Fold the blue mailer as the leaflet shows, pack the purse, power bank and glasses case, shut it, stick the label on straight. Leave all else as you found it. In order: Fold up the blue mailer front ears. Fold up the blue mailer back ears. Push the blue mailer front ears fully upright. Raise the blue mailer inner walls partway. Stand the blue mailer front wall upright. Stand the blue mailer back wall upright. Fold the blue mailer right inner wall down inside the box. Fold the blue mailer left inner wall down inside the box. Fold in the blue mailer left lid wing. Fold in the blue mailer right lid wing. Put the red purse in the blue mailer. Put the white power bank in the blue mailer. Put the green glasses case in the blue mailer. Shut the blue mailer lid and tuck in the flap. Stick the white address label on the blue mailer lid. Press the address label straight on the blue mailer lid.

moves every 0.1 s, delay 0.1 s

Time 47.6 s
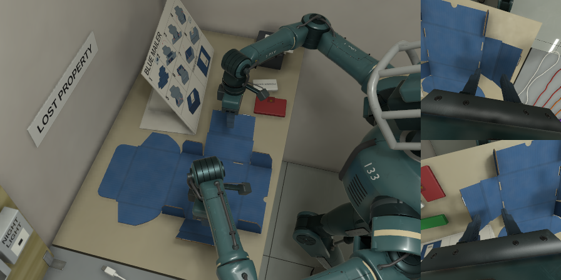C553 R520750457499600498475498403051e579708503 L501752377501600503476503403044e524703304

R525507490501518500500 L487507523498517501500e492499526
R526508487500520500500 L487508526499518500500
R527507487500520500500e509498506 L487508526500518500500
R527507486500519500500e508500506 L487508526500519500500
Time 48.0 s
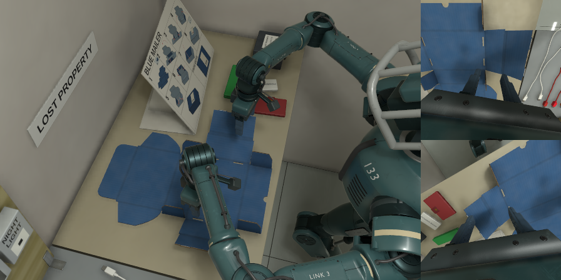C553 R530753452500600500451500413074e582708505 L496755386500600500453500412044e521702314

R526507487499519500500e508500505 L487508525500519500500
R526507487499520500500e507502505 L487508526501518501500
R526507487500520500500 L487509526501518501500
R526506487500519500500 L487507525500518501500
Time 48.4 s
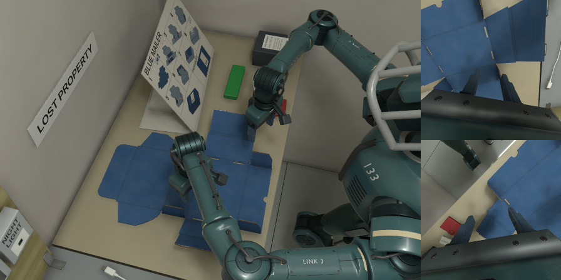C553 R542756447499600500428499430074e585708508 L491758397500600500431500428044e519705326

R527508487500519499500 L488510523500518501500
R527507487500520499500 L489511522500519501476
R526507487500520500500 L491513520500518502500
R525508488500519500500 L493515517500518503500
